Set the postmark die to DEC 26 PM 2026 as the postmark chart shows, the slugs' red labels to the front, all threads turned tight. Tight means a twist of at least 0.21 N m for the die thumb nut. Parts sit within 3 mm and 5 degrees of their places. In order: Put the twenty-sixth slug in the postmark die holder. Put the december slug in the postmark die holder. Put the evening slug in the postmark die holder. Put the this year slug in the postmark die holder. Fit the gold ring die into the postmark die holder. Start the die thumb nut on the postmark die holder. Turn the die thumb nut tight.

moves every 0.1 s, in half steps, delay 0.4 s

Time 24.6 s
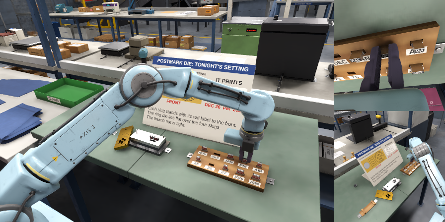C530 R559628385500600500588500452012e483552371

R500482500
R498462501
R488442505
R476432509
R453440521
R429460533
R411478540
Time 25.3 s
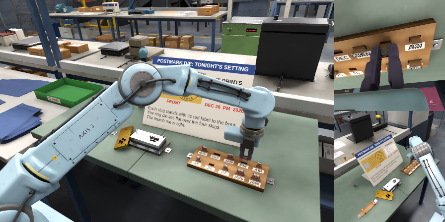C530 R559624385500600500588500452012e482551371

R404490541
R401498543e428450516
R402500542e431458511
R404500541e431464511
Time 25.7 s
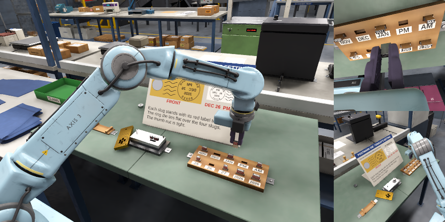C530 R549612390500600500588500452012e472540373

R399500545e429466512
R402498542e432470509
R404500541498502501500e435474507
R402500542
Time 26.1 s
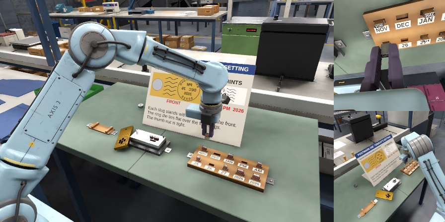C530 R528611399500600500588500452012e456529377

R407502541
R419506537
R436510530
R460516518
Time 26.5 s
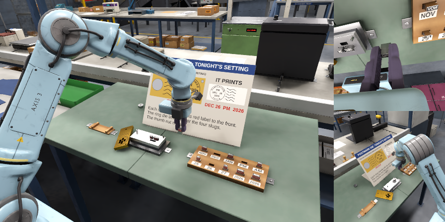C530 R505611408500600500587500451012e440522379

R482518507
R494512502
R498504501
hold
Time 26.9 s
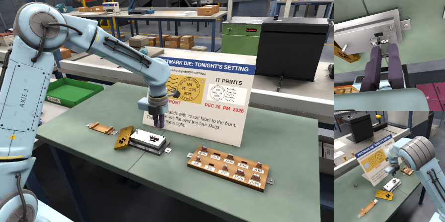C530 R488612416500600499587500451012e429519380

hold
hold
R500504500501498502500
R500510500
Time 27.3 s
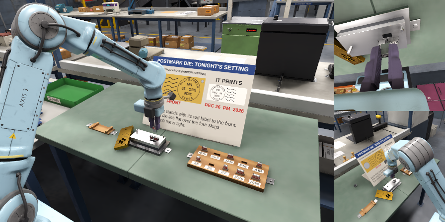C530 R485615417500600500587500451012e428519381

R502510499
R500510500
R500510500
R500510500
R502508499
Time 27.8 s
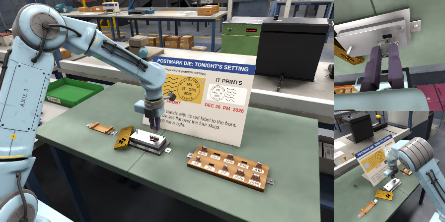C530 R485616417499600500588501452012e428519381

R502510499
R500510500
R500510500
R500510500
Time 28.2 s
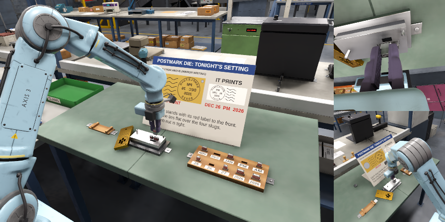C530 R485618417499600500588501452012e429520382

R500510500
R500508500
R500510500
R500510500
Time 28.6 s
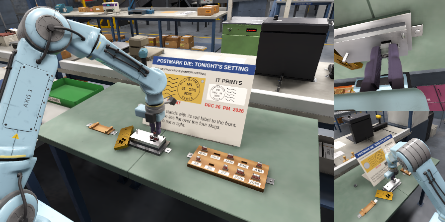C530 R485620417499600500588501452012e430521383

R500510500
R500510500
R500508500
R500504500
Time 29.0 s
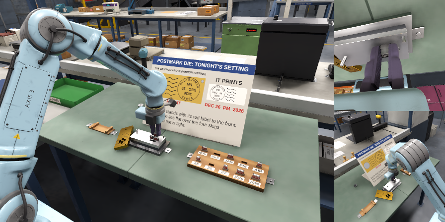C530 R485622417499600500588501452012e430522384

hold
hold
R500504500500500500510
R500504500500500500506
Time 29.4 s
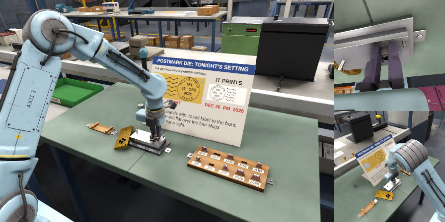C530 R485624417499600500588501452012e431523385

R500502500
hold
R502498499
R502496499
R502488499
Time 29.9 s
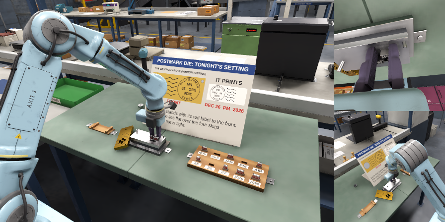C530 R485625417499600500588501452021e431523385

R502478499
R511474494
R526480484
R548488468
